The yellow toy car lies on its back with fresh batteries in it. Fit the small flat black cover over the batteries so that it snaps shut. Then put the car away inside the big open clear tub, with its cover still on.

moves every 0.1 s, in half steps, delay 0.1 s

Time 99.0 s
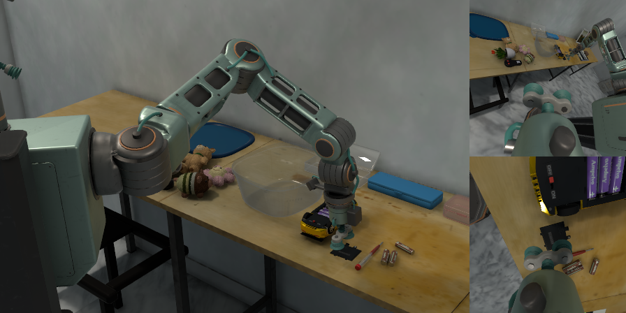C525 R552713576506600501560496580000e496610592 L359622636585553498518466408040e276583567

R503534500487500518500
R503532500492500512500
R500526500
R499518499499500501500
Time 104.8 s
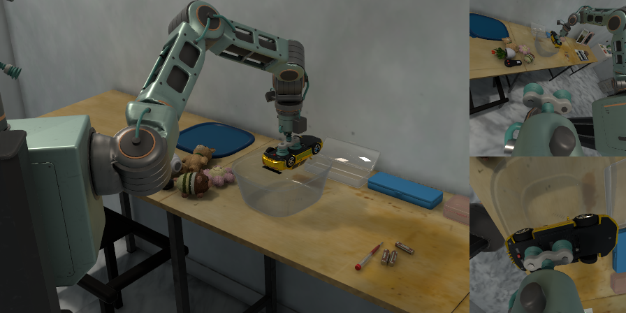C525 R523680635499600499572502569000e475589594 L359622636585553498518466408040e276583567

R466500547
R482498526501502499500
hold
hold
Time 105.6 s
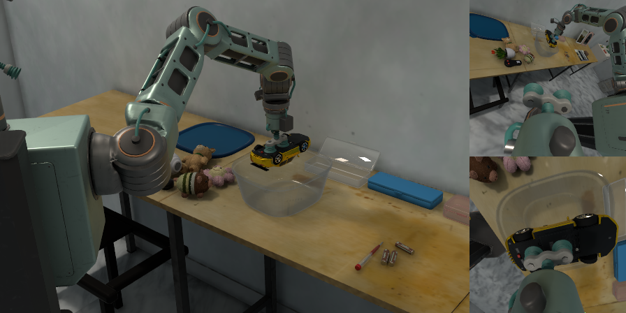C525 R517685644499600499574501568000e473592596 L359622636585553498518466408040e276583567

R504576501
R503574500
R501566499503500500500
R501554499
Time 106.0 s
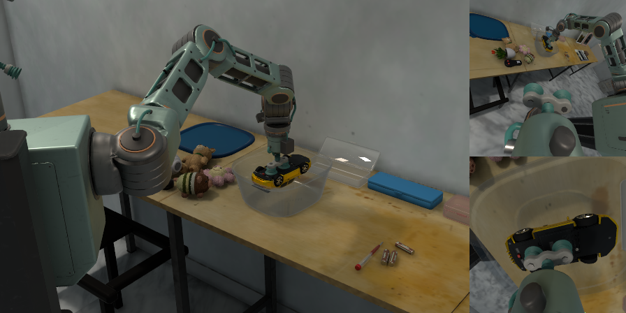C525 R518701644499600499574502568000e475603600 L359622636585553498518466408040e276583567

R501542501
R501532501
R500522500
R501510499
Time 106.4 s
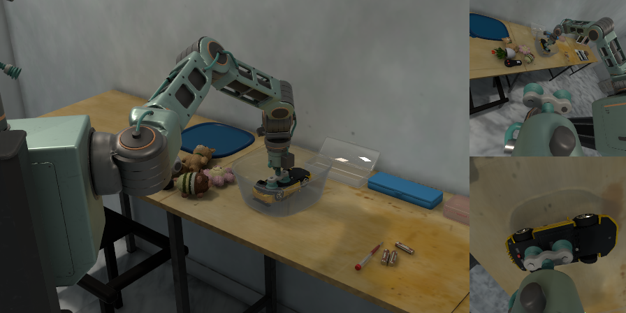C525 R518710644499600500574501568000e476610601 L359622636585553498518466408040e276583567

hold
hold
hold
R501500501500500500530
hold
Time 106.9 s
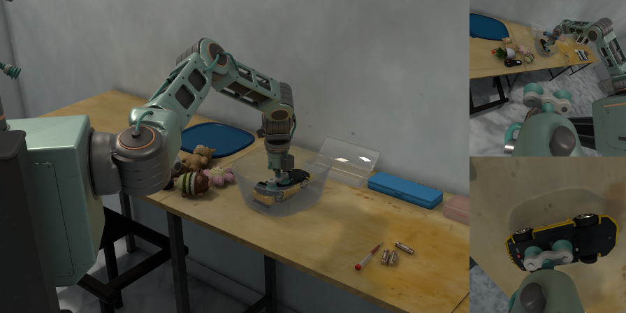C525 R518711644499600500574501568000e476611601 L359622636585553498518466408040e276583567

hold
hold
hold
R500496497
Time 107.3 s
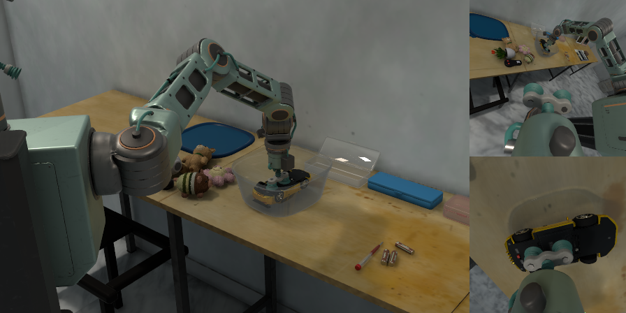C525 R518711644499600500574501568040e476611601 L359622636585553497518466408040e276583567

R500490497
R500466500
R500438500501500499500e484462497
R499418499512500492500
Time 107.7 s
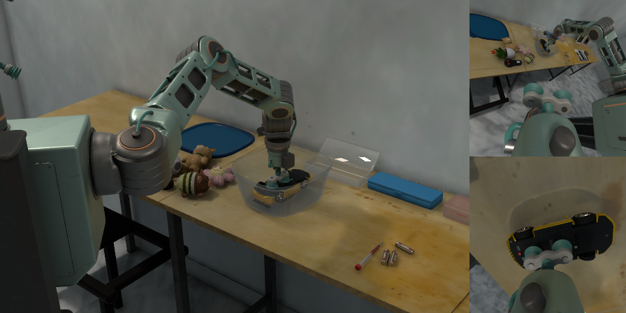C525 R518708644499600500574501568040e476609601 L359622636585553497518466408040e276583567

R497410500523500486500
R496414496532500483500
R494424489537500480500
R492434482540500480500
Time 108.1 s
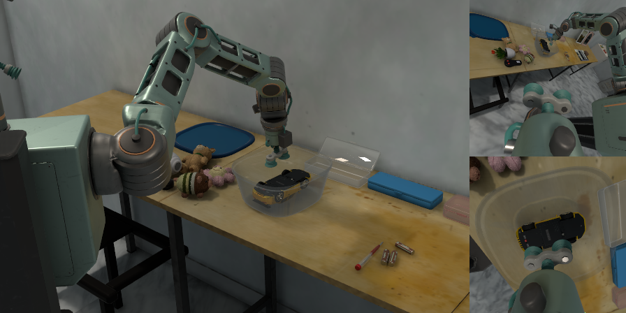C525 R518690644507599515573484566040e465594599 L359622636585553497518466408040e276583567

R489438476541500478500e425450478
R484442467540500477500
R477448460539500478500
R476456454532500483500
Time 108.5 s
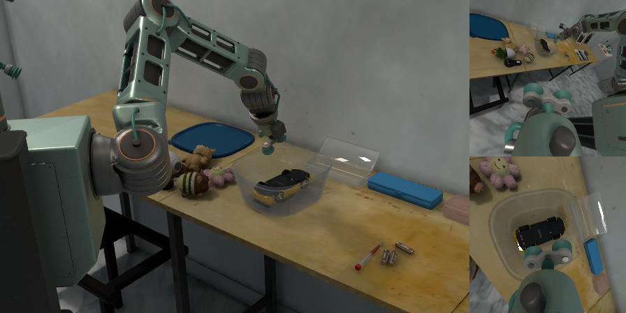C525 R515677638522587544568454557040e449582594 L359622636585553497518466408040e276583567

R478468459523500486500
R487484475512500492500
hold
R501502501500500500500
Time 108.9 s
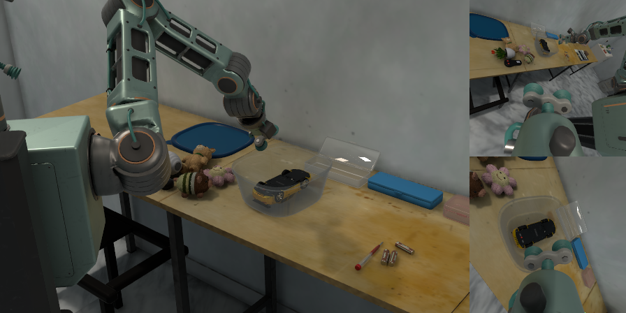C525 R511669630531575558563438547040e441577590 L359622636585553497518466408040e276583567

hold
hold
hold
hold
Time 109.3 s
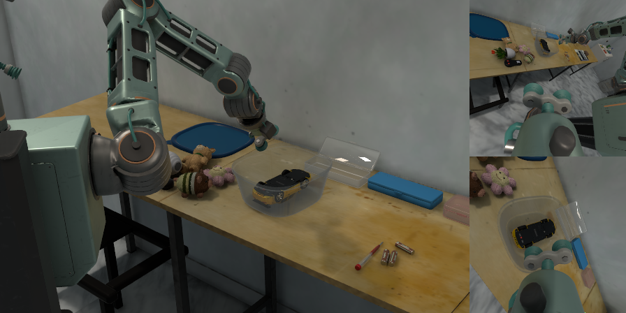C525 R511670631531575559563438547040e442577590 L359622636585553497518466408040e276583567

hold
R500500500
hold
hold
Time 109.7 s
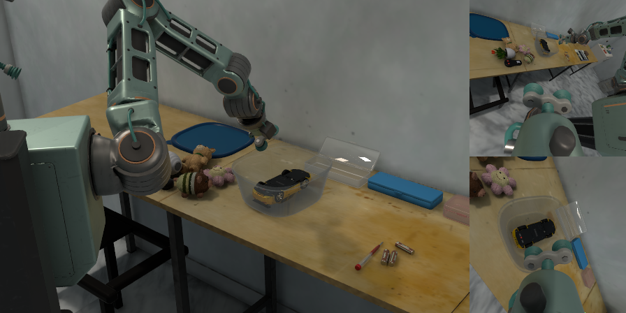C525 R511670631531575558563438547040e442577590 L359622636585553497518466408040e276583567

hold
hold
hold
hold
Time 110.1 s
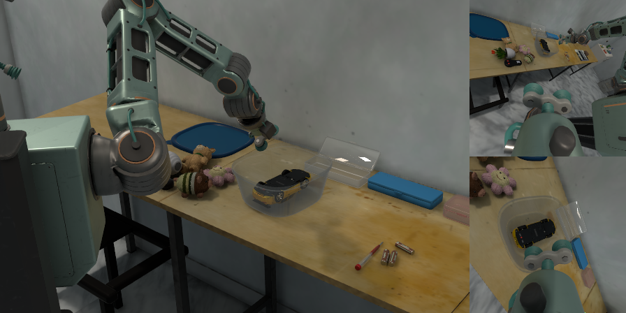C525 R511669630531575558563438547040e442577590 L359622636585553498518466408040e276583567

done
